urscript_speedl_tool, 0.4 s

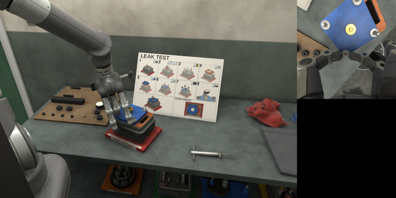R -136 489 718, 13 99 5, 37 0 -93, 13, tips 0 -21 158, 30 100 174, 0 15 160, -30 101 174. Base. Camera 622, 0 52 86, 100 0 0

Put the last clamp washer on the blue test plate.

speedl(in_tool([-0.004, 0.000, 0.031, 0.01, -0.27, 0.00]), a=5)
rq_move(255)
set_thumb([0.000, 0.000, 0.000])
set_index([0.000, 0.000, 0.000])
set_middle([0.000, 0.000, 0.000])
set_ring([0.000, 0.000, 0.000])
set_base([0.000, 0.000, 0.000])
